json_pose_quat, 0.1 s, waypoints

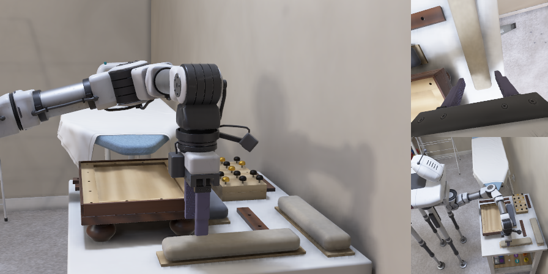R 655 -362 68, 0 0 -100, 1 -100 0, 67. Base. Camera 464 -1185 384, 24 95 -20, 97 -24 2
{"arm": {"position": [0.655, -0.362, 0.068], "rotation": [0.002, -1.000, -0.004, -0.001], "gripper": 0.067}, "base": [0.000, 0.000, 0.000]}

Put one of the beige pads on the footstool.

{"arm": {"position": [0.655, -0.362, 0.045], "rotation": [0.000, -1.000, 0.000, 0.000]}}
